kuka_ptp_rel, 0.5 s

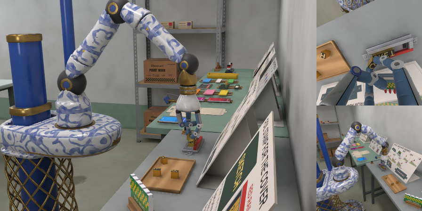R joints -14 31 -12 101 9 49 -50, 529 37 69, 0 0 -100, 67 74 0, 28, tips 0 28 103, 17 10 145, -16 10 146. Torso joints 527. Base. Camera 945 -1113 467, -41 88 -23, 91 42 -2

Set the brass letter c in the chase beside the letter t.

PTP_REL {A1 0.72, A2 0.56, A3 11.30, A4 -1.51, A5 -7.48, A6 -0.30, A7 -27.83}
GRIP(13.6)
